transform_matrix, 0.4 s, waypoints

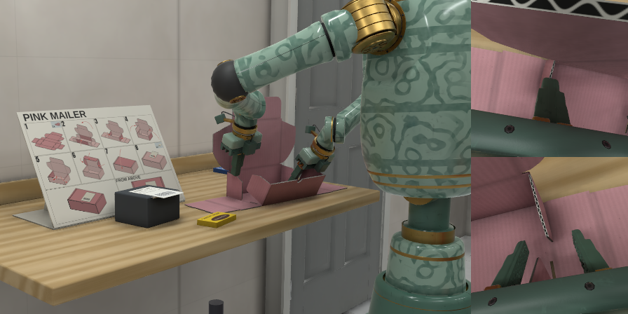R 467 -86 39, 62 -4 -78, -8 -100 0, 60. L 523 140 85, 36 -13 -92, -9 -99 11, 0. Base. Camera -669 1373 386, 69 -71 -15, -72 -70 1
right matrix: 0.781 -0.077 0.619 0.467 -0.063 -0.997 -0.045 -0.086 0.621 -0.004 -0.784 0.039; gripper: 0.060
left matrix: 0.930 -0.087 0.357 0.523 -0.041 -0.990 -0.135 0.140 0.365 0.110 -0.925 0.085; gripper: 0.000
base: 0.000 0.000 0.000

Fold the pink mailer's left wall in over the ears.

right matrix: 0.818 -0.071 0.571 0.504 -0.057 -0.997 -0.042 -0.088 0.573 0.002 -0.820 0.022
left matrix: 0.936 -0.086 0.342 0.522 -0.043 -0.990 -0.131 0.141 0.350 0.108 -0.931 0.076
